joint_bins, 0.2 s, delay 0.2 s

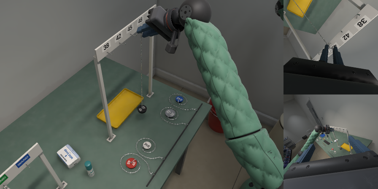R joints 113 116 -36 135 -69 73 34, 263 -530 1505, 98 10 -19, 7 -99 -15, 110. L joints 87 -12 -58 78 -129 72 150, 768 -479 1312, 50 -66 -57, 70 -8 71, 16. Torso joints 641. Camera 979 185 1755, -20 -65 -73, -95 30 -1

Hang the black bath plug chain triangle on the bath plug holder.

128 128 128 128 128 128 128 255 128 128 128 127 128 127 128 31 128
